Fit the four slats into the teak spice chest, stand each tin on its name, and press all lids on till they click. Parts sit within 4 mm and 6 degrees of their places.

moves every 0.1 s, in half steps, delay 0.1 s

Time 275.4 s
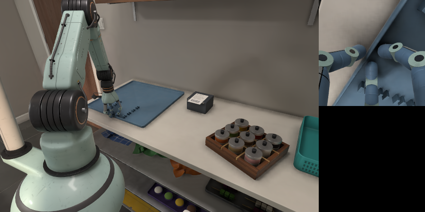C530 R421648490500600500556500583019t500483646i516509646m485508646e424511444

R501430472t500481500i516509500m484509500
R501426452t500481500i517509500m484509500
R501434434
R502446424t500495500
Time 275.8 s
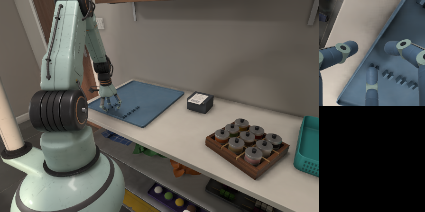C530 R421634484500600500556500583047t500467646i527516647m473515646e425500434

R502456424
R501462430
R499472446
R500480462
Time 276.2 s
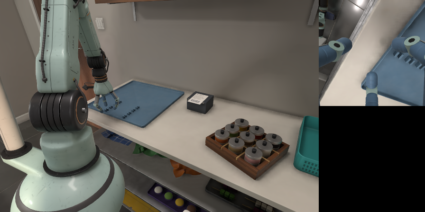C530 R421624468500600501556500583059t500462646i533519646m468519646e425489419

R500490480
hold
hold
hold
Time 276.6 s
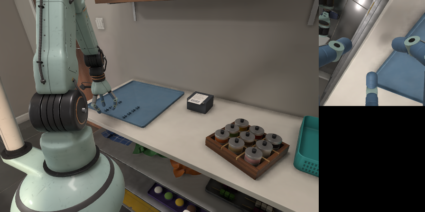C530 R421621462500600500556500583059t500462646i533519646m468519646e425486414

hold
hold
hold
hold
